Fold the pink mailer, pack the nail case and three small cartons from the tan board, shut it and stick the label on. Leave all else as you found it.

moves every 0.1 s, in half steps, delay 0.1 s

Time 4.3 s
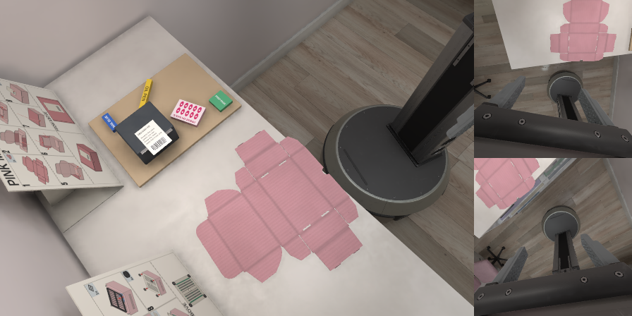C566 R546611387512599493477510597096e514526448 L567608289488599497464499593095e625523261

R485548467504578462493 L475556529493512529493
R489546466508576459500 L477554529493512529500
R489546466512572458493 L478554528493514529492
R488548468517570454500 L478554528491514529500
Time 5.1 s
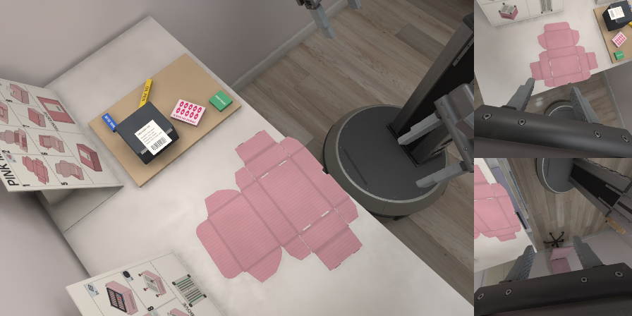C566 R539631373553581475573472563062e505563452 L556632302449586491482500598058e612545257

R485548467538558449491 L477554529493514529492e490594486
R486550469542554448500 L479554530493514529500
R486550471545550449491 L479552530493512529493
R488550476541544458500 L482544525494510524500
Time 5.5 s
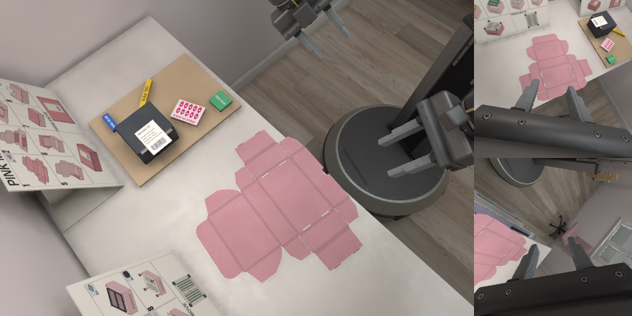C566 R536640368568568471573437525052e506574447 L552642308435575493491501600049e611560256

R489546480539538467500 L485538522495508520500
R490544486536534472491 L486534524496508518492
R492544492539536473500 L486532524496508518500
R491548496540540477500 L483532521494508518500
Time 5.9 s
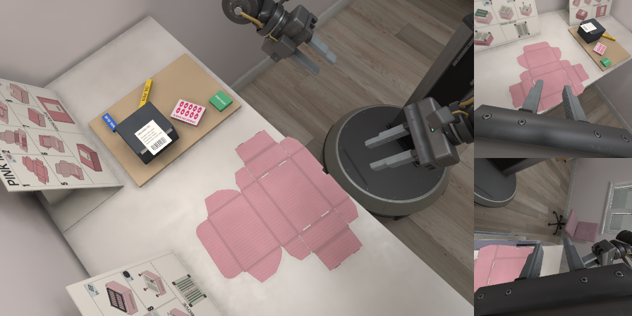C566 R533651363576556467553417482034e510587438 L548652314424565495497504600034e629595253

R490552503545548482492 L483536521496506518493
R490558511552560484500 L482542527498506517500
R492558519557570487495 L482544536502506514494
R495552522559576487500 L482546542504504509500
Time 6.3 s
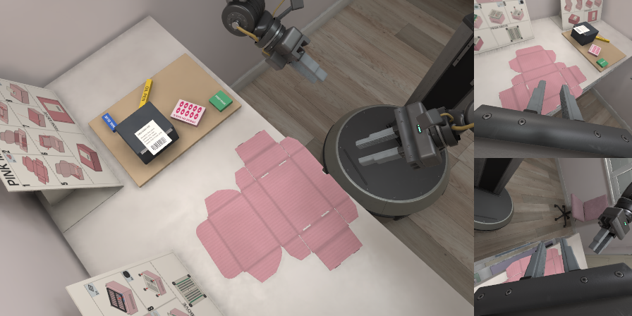C566 R532660363572557461532422446026e511595442 L546659318419558497500505600027e636612259

R498542523559580487496 L485546545507502504494
R500534525556584485500 L490548548512500497500
R501530527554588484497 L494546549516500490496e468518521
R501528527549590481500 L498540548519498485500e462502512
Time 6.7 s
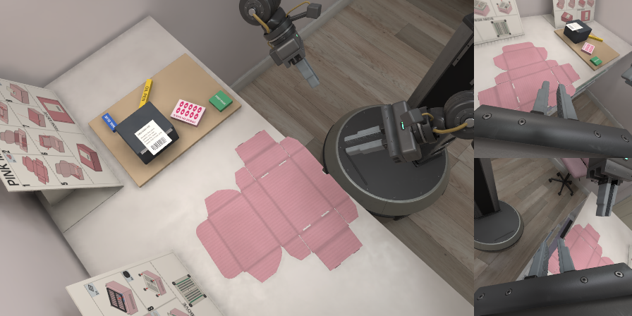C566 R531669368554569451486450414017e515607458 L544669327417556501502500600015e634623267

R499526527542592479500 L501534545520494480500
R499524527538594478500e522528554 L503528545521494476500
R501522529531596477496 L505526542522494474497
R501520529527598478500 L506520538522494474500
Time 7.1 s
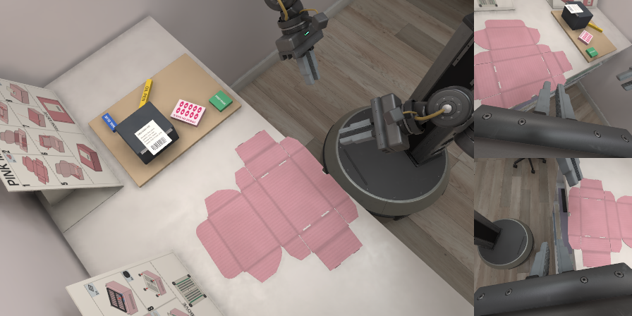C566 R531675374529579446424484437010e521616473 L544677337426567508497485599006e624622270

R501522529521600478500 L509520535520492472500
R499520529515600478500 L509518533520492472500
R501522529508600475497 L509518533520492472500
R499520529502602477500 L509520535522492472500e448490522
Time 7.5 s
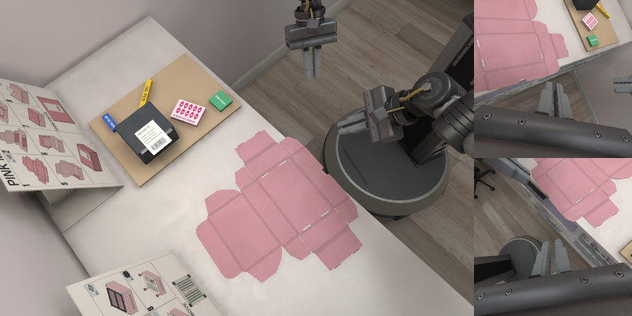C566 R532679379507584446401502490010e525621478 L545680344437576513489475596006e617621272

R500520531498602478495 L509518535520494472494
R500518531493602479500 L508514529517494477500
R501516527487592483500 L506510523513494480500
R502512522486574487500e546534525 L507510521512496482500
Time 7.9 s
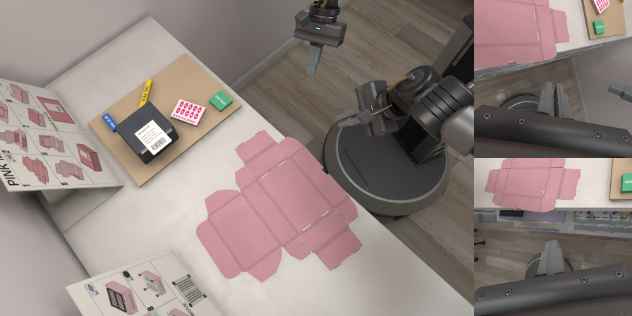C566 R531683385482584449419517556000e534629484 L546683350450584521480465591001e608620276

R502508516489550490500 L504508515509498487500
R500504508495524495500 L502504508
hold
hold
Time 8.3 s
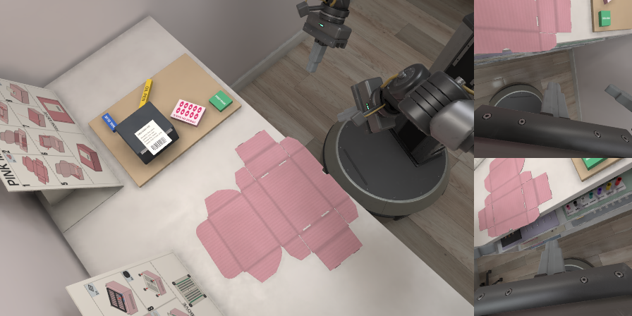C566 R532685389469582452447527581000e541635488 L547685353458587526474461589000e605620278

hold
R500500500
B506500508
B516500524
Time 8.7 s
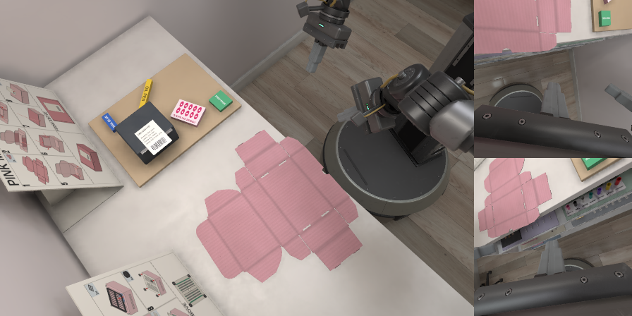C566 R532685389469582452447527580000e541635488 L547685353457587526474461589000e605620278

B528501543
R494504491 L496504493 B537502557
L496504491502498499500 B542503565
L500502494 B544503566
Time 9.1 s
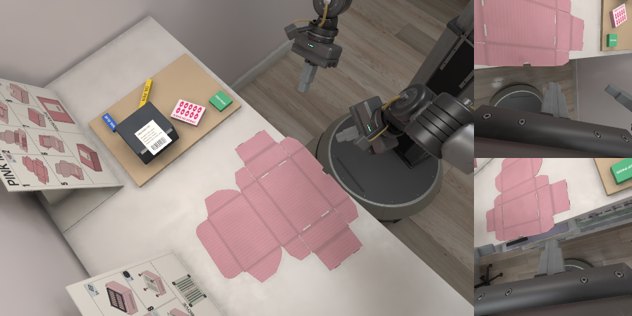C566 R523685365477582448435527571000e517635464 L544685332454587518461461583000e613620267

B540502560
B533502549
B523501536
L501498504 B511500516
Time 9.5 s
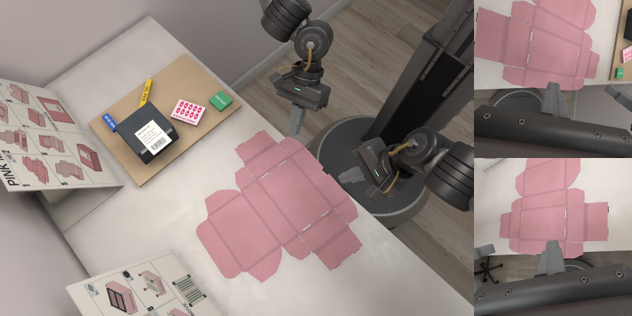C566 R518685342485582445426527561000e500635442 L544685312452587512449461577000e621620259

R502498508 L500498506
R502496508
hold
hold
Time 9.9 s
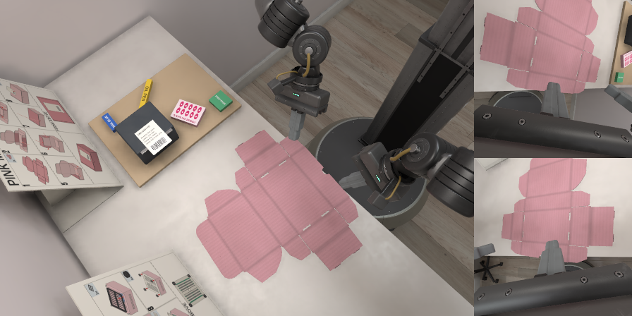C566 R518685340485582445425527560000e497635437 L544685311451587511448461576000e622620257

hold
hold
hold
hold
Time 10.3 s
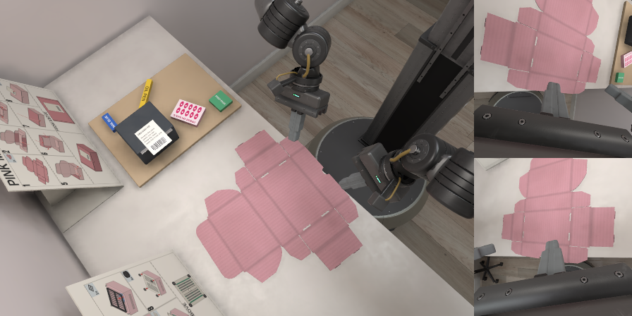C566 R518685339485582445425527560000e497635437 L544685311451587511448461576000e622620257

hold
hold
R471532491500506500500 L487524472504506501500
R440564483500510500500 L472546447509510502500
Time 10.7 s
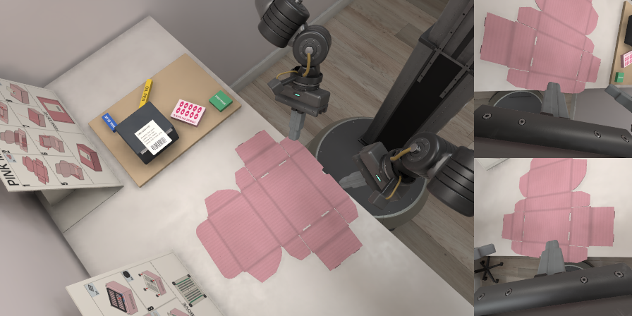C566 R518685340485582445425527560000e497635437 L543685311451587512448461576000e622620257

R421582481500514500500 L466560432511512503500
R418580480500514500500e507506494 L461558432512514505500
R432574485500512500500 L463558431512514505500
R449564488499508502500 L464556435512514505500
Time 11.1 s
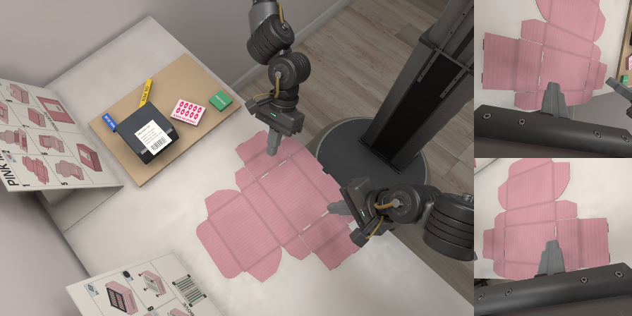C566 R503700336481583447431527567000e499637438 L536697298451584522456454577000e626621257

R474554494 L472556447509510504500
R489540499 L480550462507508502500
R498524501 L491544480
L498536492
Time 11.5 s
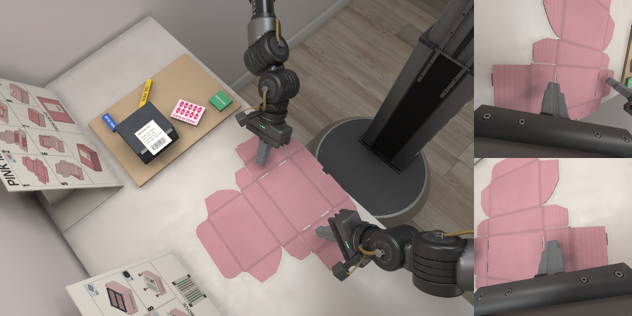C566 R498711335479582447433527569000e501639436 L531707288452582531463448577000e621623260

R500510500 L501532502e490508511
R500518500 L502526501
R500516500 L499514498
R502508501 L502510499
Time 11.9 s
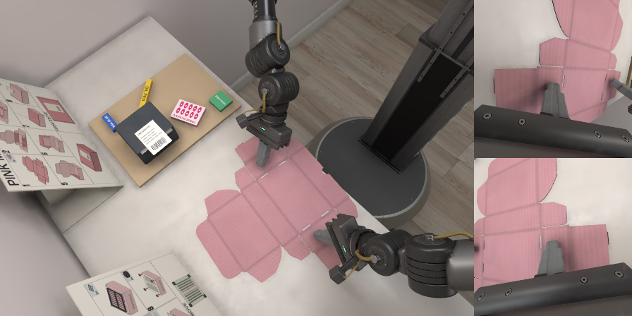C566 R498713335478582447432527569000e502640436 L531712288451581531463448577000e618624263

R510508506 L512510507
R522508515501498498500 L527510518499496498500
R544508528503494497500e504502524 L555510535499494498500
R563508542504492499500e508502531 L578510552501494498500
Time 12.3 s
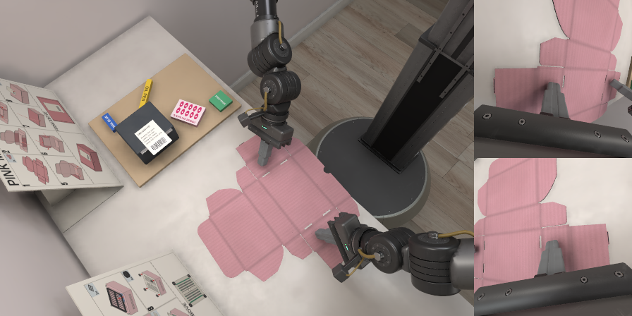C566 R500713336479582446432527568000e503640437 L533713289450581530462448577000e621625262

R572508545502490499500e512504536 L587510558501492498500
R567510542501492498500e516504537 L580510553501492498500
R550510532501494498500e513504526 L561510542
R532510521501496498500 L538510527501496496500
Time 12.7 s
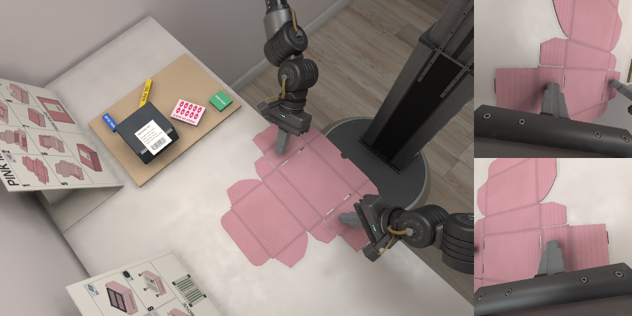C566 R512713344482582446429527565000e505640444 L548712299448581528458448574000e636628261

R517508510 L521508515
hold
hold
L505508505
hold
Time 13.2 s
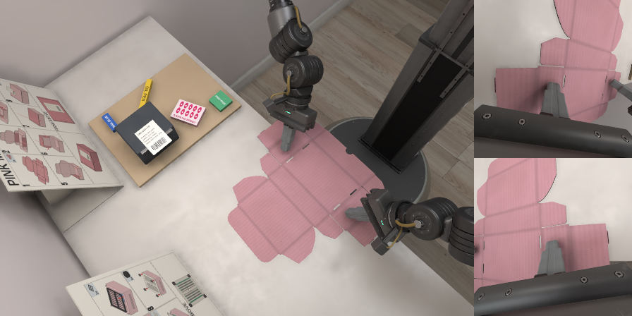C566 R515713346482582445428527564000e506640446 L551713301449581527457448574000e640629261

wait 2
R505502503 L505502505
R505490503502498499500 L505492505
R520478491501494504515 L504482491507502502500
R549466467497488511500 L502478467517506508500
R572474452492480519540 L501478448524508514500
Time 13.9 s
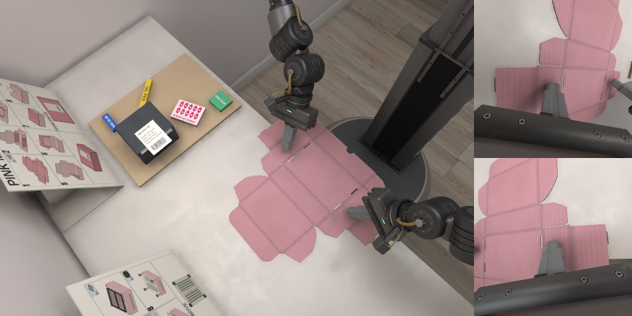C566 R516711346482582446427526563000e505640446 L552711301449581528457447573000e641628260

R576490449491472527534e528528456 L503480439529508515500
R566504454488466534540 L495484439531506515500
R561508457487464537535 L479488442531508515500
R551508466488468534535 L456498450528506513500
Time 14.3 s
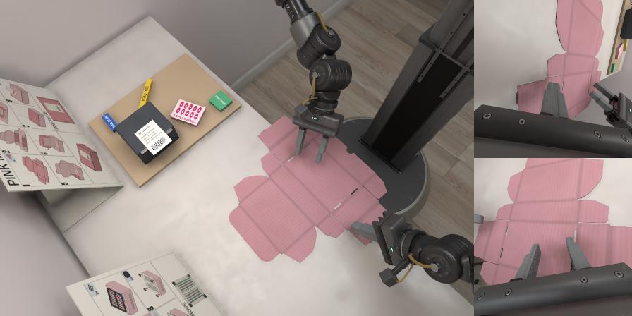C566 R530708336480575438413515547053e511645438 L552707290444569545466431564000e644625256

R540508473491474527500 L435508455525506510500
R527512483494484516500 L429514467520504507500
R512522491498492507500 L440512474514502505500
R504526499 L462510483509500502500
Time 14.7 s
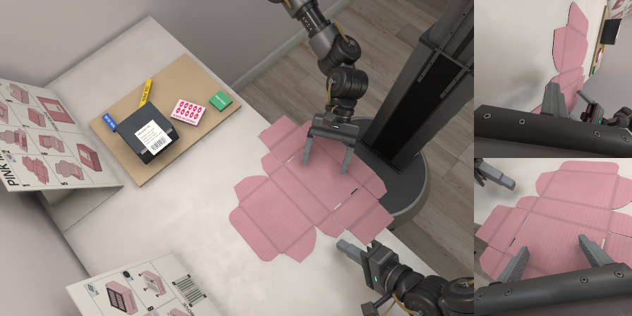C566 R539710330478567429404500529088e517650431 L539708280441554560475417550000e622626262

R502522501501500502500 L483504490
R503516503502502508500 L497502497
R501518504507502519500e522510480
R499518504511504526500e531514469 L495506503
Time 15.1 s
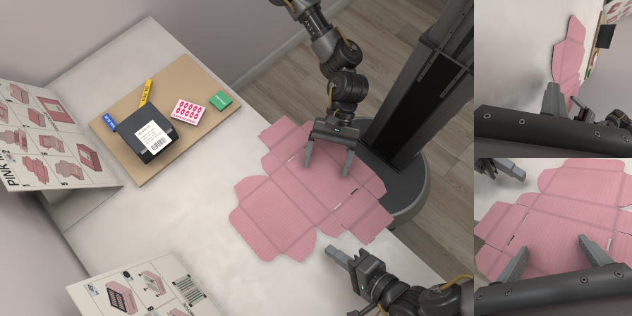C566 R539712329477566428404498529088e519650431 L536709279441552561475416548000e616626264

R497516505513506528500 L488514511500500500500
R497516505511506520500 L477514524502500501500
R497514505506504509500 L468504535505500505500
L460494546508502508500
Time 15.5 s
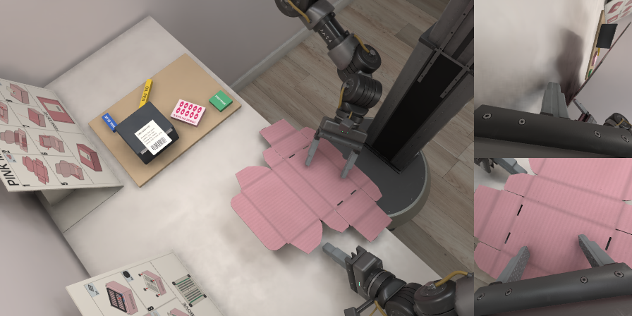C566 R540713330463564433407479531088e525653425 L534711281440552561476416548000e614627267

L457490548511502510500e472510526
L462490543511502510500
L470490535510502508500
R497512503502500491500 L481486522513502509500
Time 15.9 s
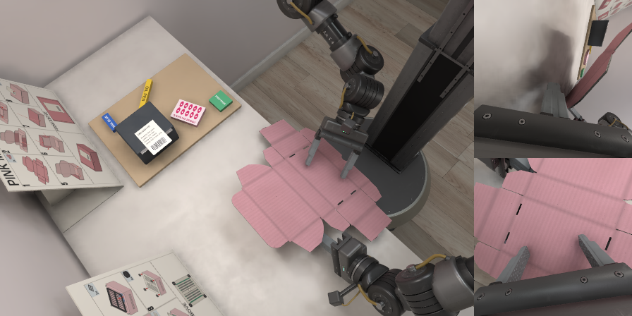C566 R540713330462564433408478531088e526654424 L526709290438544565482411542000e608629273

R497512503499496480500 L490480509518502514500
R496512501497496472500 L496480501516502514500
R496514501496496468500 L498490499508502508500
R493514496495510474493
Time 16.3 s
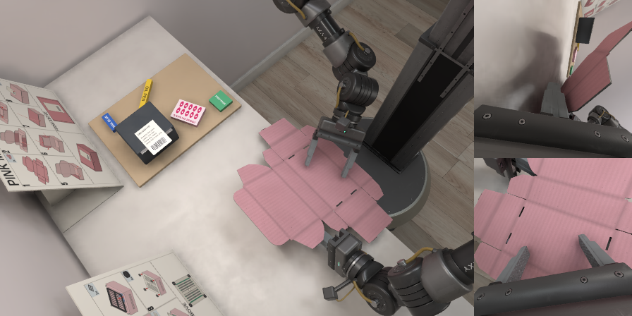C566 R540713330470565430405488530089e522652427 L524705293436532570490406533000e603631278

R485514489498532484500
R479514483500552492488e564528461 L498500499
R479512483502558493500
R485512489503548495500
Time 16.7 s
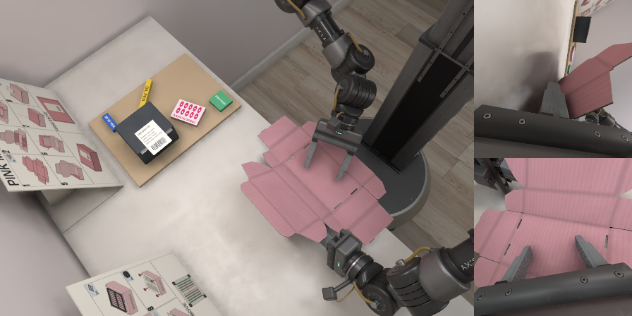C566 R537712327461565435414499550076e530655423 L524705293436531571491406532000e603631279

R489512499503528495500
hold
R495512505
hold
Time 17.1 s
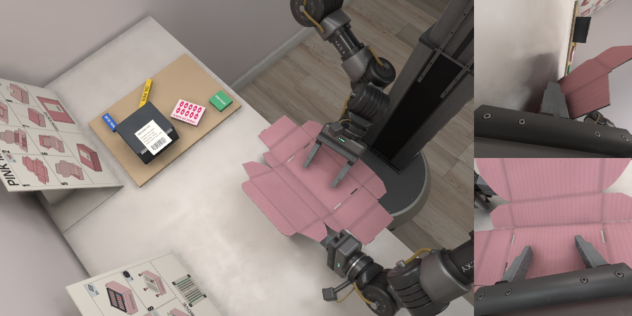C566 R535712326452566442423500564076e535656419 L524705293436531571491406532000e603631278

hold
L513488511502500499500
L526474522
L536466528500500500500
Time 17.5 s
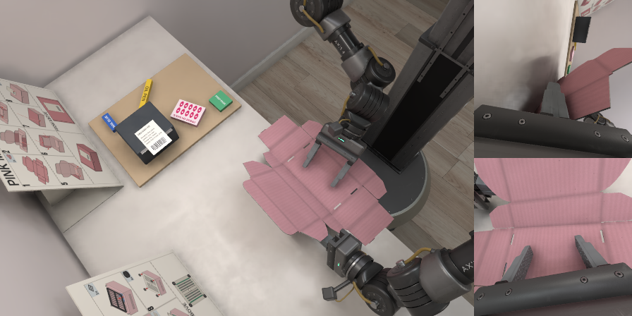C566 R535712326452566442423500564076e535656419 L525704294436530571491406532000e605631277

L539466531
L542478533
L542492534
L540512533
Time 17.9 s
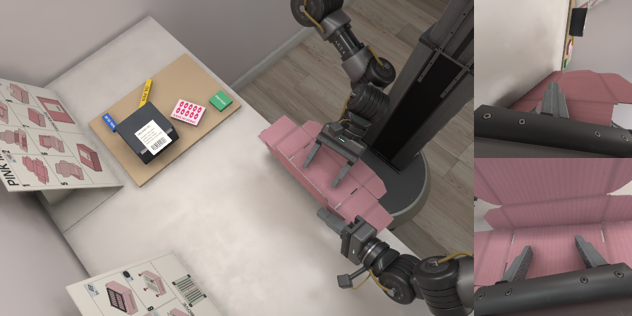C566 R535712326452566442423500564076e535656419 L532698300436531571491406532000e624632267

L535526530498500499500
L530534527489498490500
L529532525478496481500
R499512502 L523526519476496479500
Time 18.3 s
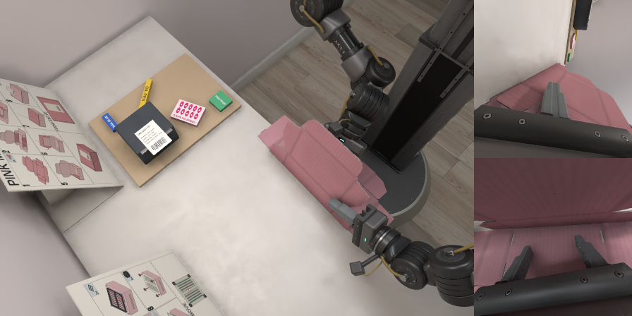C566 R535712326452566442423500564076e535656419 L540701306436533570489407535000e633635268

L516518512481498484500
L510512506491498490500
L507508504497500495500
hold
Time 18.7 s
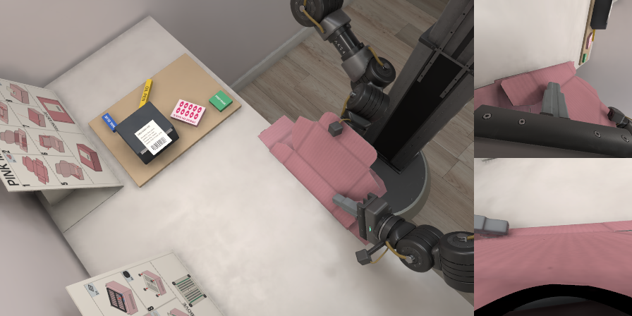C566 R535712326452566442423500564076e535656419 L543705309439549562479414546000e638635267

L502504499502502499500
L491500490512504507500
L476496477522506515500
L460500465523504519500
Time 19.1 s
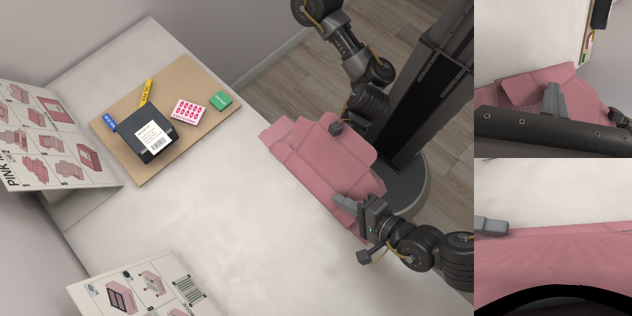C566 R535712326452566442423500564076e535656419 L542704308438543565482411542000e635635268

L452500457519504516500
L467494445510502508500
L492484432
L529478422
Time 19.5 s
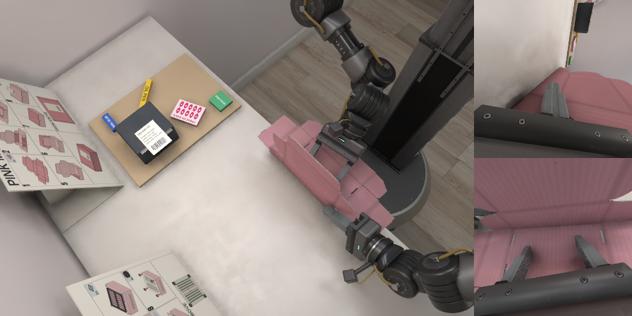C566 R535712326452566442423500564076e535656419 L535703299436530571491406532000e622633269

L552470422
L567468449488496493500
L567464480474494488500
R499504504 L566464516462494483500e642488473
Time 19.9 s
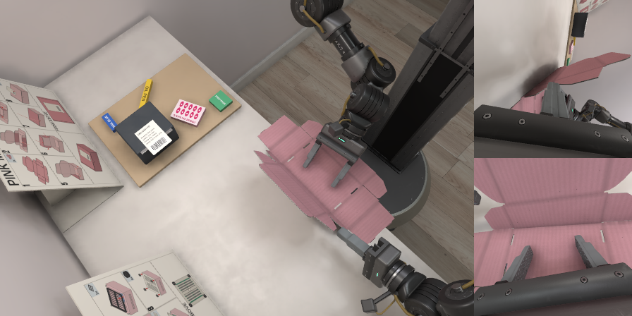C566 R535712326452566442423500564076e535656419 L543698286436533569489407534000e631629262

R500494506 L557464537455492479500e621488487
R507482513501500498492 L547474554450490476516
R533470531 L528488561446486477500
R561472552500500500474e552514532 L510508563444482475540
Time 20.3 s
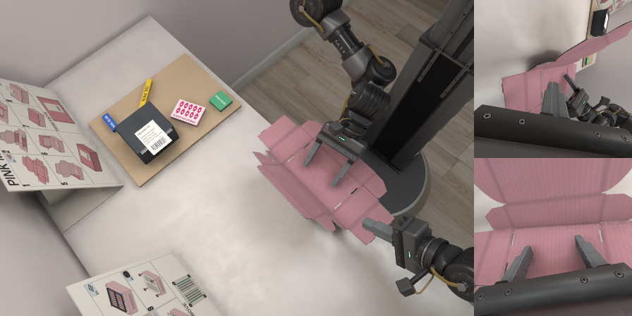C566 R536711327452567443423500564072e534657420 L555692292439560551474423559000e656626258

R577484565e588520553 L489526561444478475532
R580494568500500500471e610520575 L473538557442476476540
R578498569e616512581 L469546556442476476530
R563508566499502498478e601500587 L469546554442478476540
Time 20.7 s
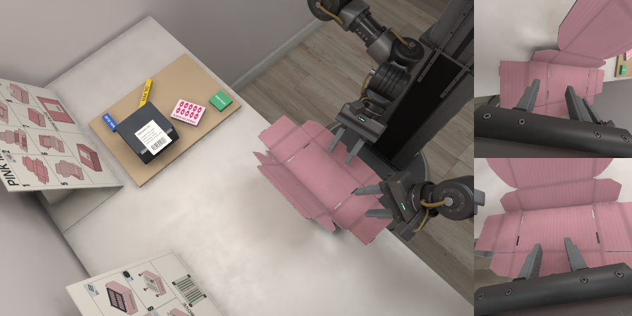C566 R550707338453567443423500564033e549660429 L555696304446583515454456577053e649633263

R528532567497504490500e552490590 L469542554442476476528
R492556566497506480488e489486584 L470540545449480480500
R467570564495506474500e441484573 L470542520470488487500
R456562547496506476500e428484550 L470542489
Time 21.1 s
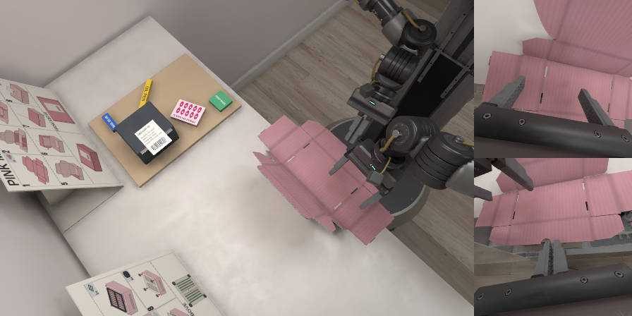C566 R557712351456569443425506565000e561659446 L549704315460588475438494578095e627644281

R454538508 L478536479
R461512479 L489526482500500500500
R480500478 L497520490
L499516498
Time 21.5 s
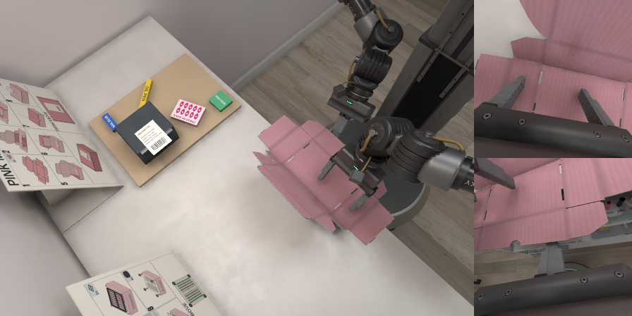C566 R548720354462572443427515567000e549657451 L544712312463587469436500577095e618641281

L499516502
R501492502 L499516504
R501474502
R498458499
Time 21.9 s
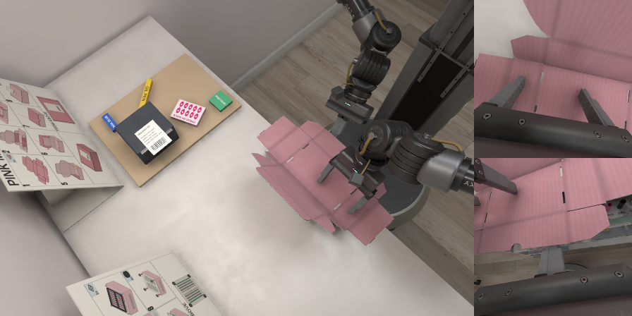C566 R548720355462572442427515567000e549657451 L544713312462587469436500577095e617640280

R490452492499500498500
R482454486
R474458478
R468466473e477502481
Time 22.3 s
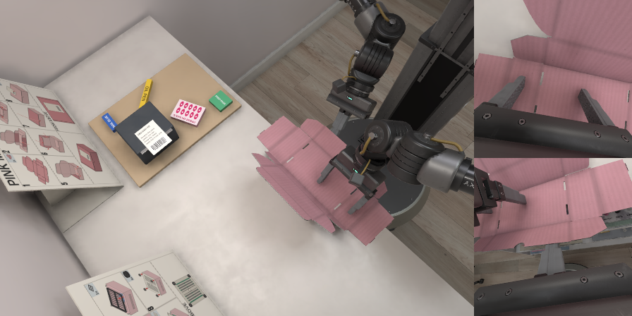C566 R547711354463573443427516567000e549657452 L544713312462587468436500577095e617640280

R463478468
R456488466
R455498464
R458506467
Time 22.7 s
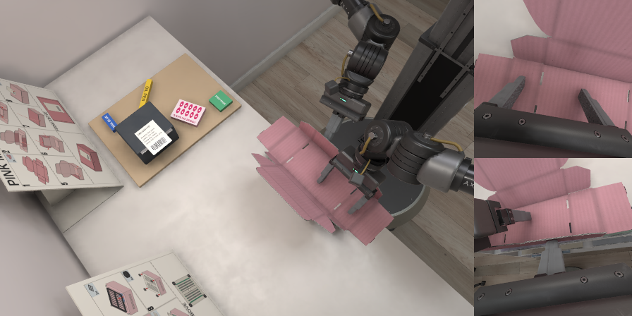C566 R541706348463573443427516567000e544657448 L544713312462587468436500577095e617640281

R468510473
R477508481 L501516502
R487504489
hold
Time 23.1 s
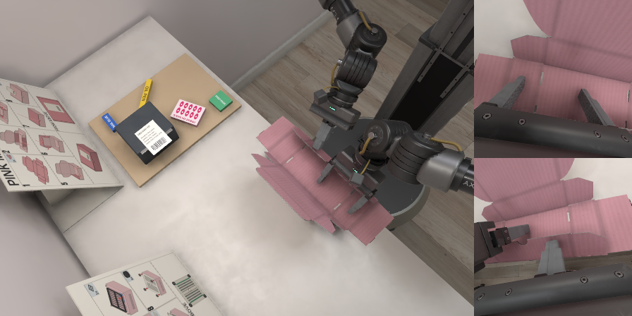C566 R534707343463573443427516567000e540657445 L544713312462587468436500577095e617640281

hold
R503500505
R522494519
R542492534e528502522
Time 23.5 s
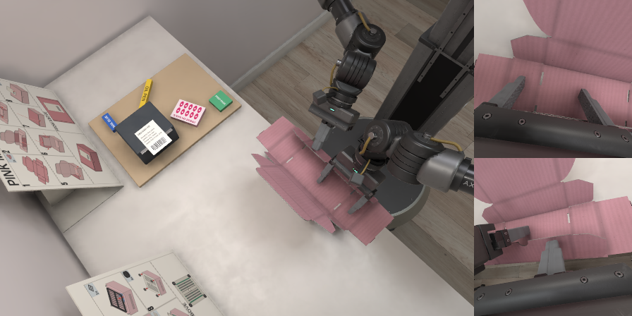C566 R535707344462573442427516567000e539656445 L544713312462587468436500577095e617640281

R552496542e538502525
R545500538e535502524
R524502521e522502513
R508502506
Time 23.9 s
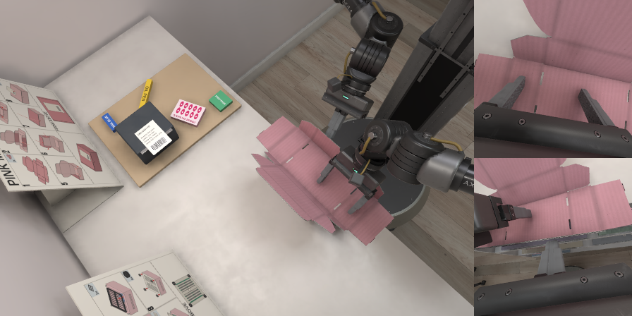C566 R544706351463573442427516567000e546657450 L544713312462587468436500577095e617640281

hold
hold
hold
hold
R498502499
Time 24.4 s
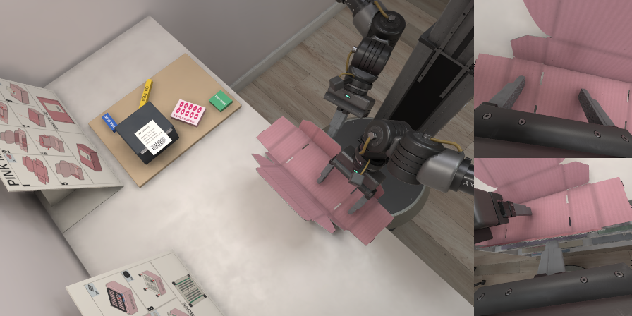C566 R544706352463573442427516567000e547657450 L544713312462587468436500577095e617640281

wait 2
R491504521497494490500
R486506541495488481500
R481508544492482469500
R483508529490478463500
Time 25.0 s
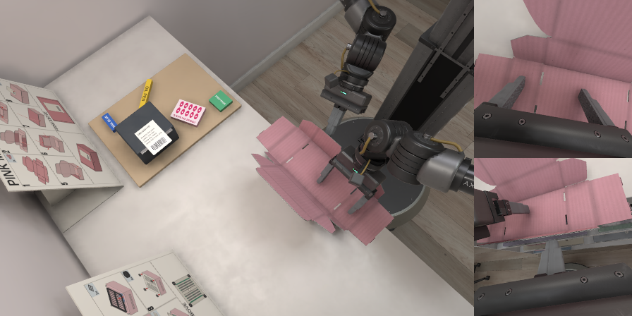C566 R543707355469574440426521564000e539654456 L544713312462587468436500577095e617640281

R481510523491476459500
R485510522493476458500
R486510524493476458500
R481508523494478460500
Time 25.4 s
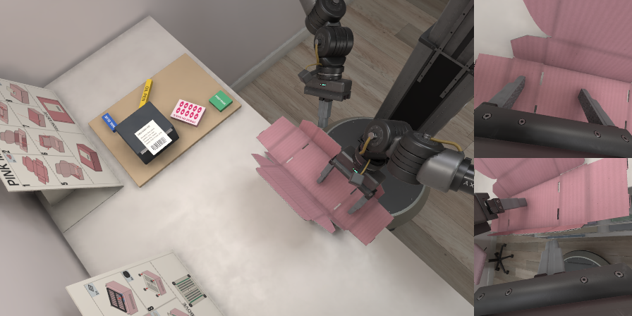C566 R540708360497574432426543551000e516640465 L544713312462587468436500577095e618640281

R467498515497484472500
R452488500
R448482483
R455482468
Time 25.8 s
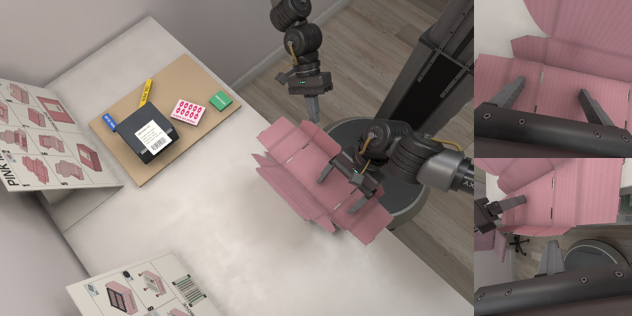C566 R534708363517570431430558542000e504631466 L544713312462587468436500577095e617640281

R468484455e476496465
R484488446
R501496442
R516502442
